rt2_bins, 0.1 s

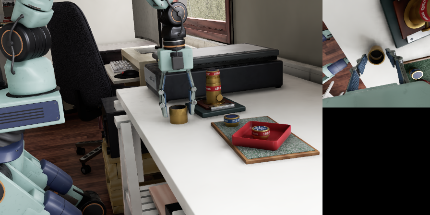R 435 -92 781, -1 0 -100, 98 -18 -1, 69. Base. Camera 39 -1205 1110, 28 92 -26, 95 -31 -7

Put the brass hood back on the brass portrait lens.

0 128 128 128 128 128 128 171 128 128 128
